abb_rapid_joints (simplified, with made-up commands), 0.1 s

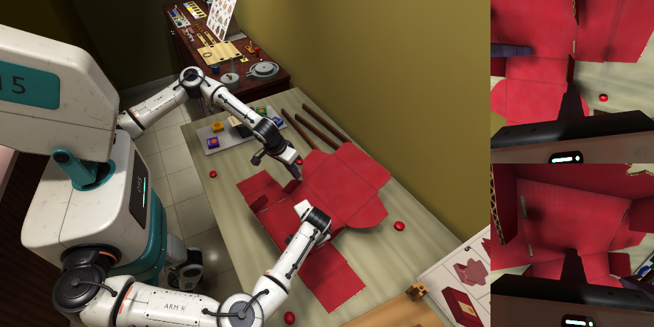R joints 78 23 -87 65 97 -59 22, 604 -39 17, 14 46 -88, -28 87 41, 0. L joints 104 25 -115 84 85 -59 91, 619 120 91, 40 -4 -92, -43 87 -23, 0. Torso joints 369. Base. Camera 382 -484 874, 6 67 -74, 97 -21 -11
T_ROB_R: MoveAbsJ [77.5,23.1,-87.2,65.1,97.4,-59.1,22.3], v10, fine, tool0;
T_ROB_R: g_MoveTo 0.0;
T_ROB_L: MoveAbsJ [104.4,24.7,-114.8,84.1,85.0,-58.9,91.4], v10, fine, tool0;
T_ROB_L: g_MoveTo 0.0;
Set_torso [369.1];
Set_base [0.0,0.0,0.0];

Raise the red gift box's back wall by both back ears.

T_ROB_R: MoveAbsJ [76.5,22.4,-87.7,64.0,97.0,-58.3,21.7], v80, fine, tool0;
T_ROB_L: MoveAbsJ [106.2,25.7,-114.8,89.0,86.2,-59.9,94.0], v200, fine, tool0;
T_ROB_L: g_MoveTo 0.2;
